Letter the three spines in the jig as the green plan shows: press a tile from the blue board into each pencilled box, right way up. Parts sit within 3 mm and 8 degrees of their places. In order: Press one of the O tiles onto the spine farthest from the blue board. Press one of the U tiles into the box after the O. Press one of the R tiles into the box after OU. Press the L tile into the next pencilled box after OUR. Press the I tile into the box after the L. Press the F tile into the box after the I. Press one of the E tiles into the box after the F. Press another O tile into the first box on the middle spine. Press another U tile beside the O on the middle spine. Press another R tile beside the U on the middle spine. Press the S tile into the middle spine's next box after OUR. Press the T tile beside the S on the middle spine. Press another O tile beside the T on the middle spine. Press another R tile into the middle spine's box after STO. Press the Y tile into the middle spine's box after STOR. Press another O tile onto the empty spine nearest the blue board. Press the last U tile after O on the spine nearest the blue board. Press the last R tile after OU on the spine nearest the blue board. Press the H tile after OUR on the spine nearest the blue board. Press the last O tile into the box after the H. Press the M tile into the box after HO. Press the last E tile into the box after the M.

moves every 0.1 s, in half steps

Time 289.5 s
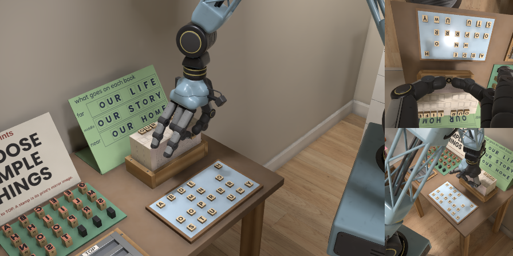C535 R501676490493600494429491431010t500482658i530614666m500515660r470605671e571515472

R396482507
R398490510497500504500
R409496508m500496498
R423500507498500502500
R446504505
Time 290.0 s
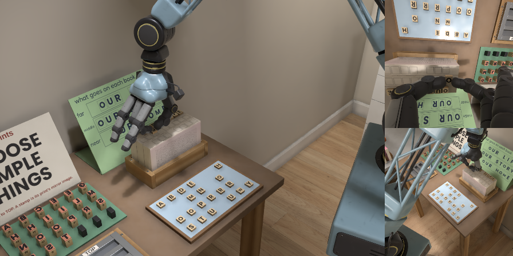C535 R473672492492599491429488431010t500482658i530614666m500515660r470605671e559524476

R464508505499500504500
R483510503
R493508503
R498506502
R500504500
